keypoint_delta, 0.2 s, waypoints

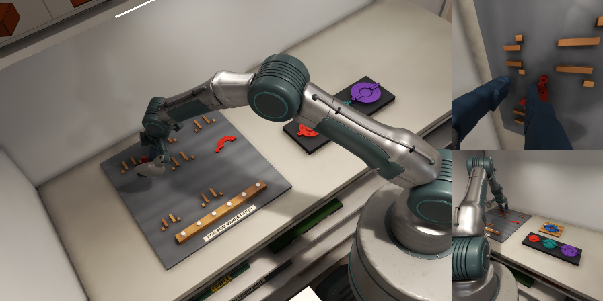R -341 1044 825, -31 92 24, 22 31 -92, 30. Base. Camera 1074, -9 78 61, 99 11 0

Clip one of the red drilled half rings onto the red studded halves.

R506501488501500499501500499 B500500500
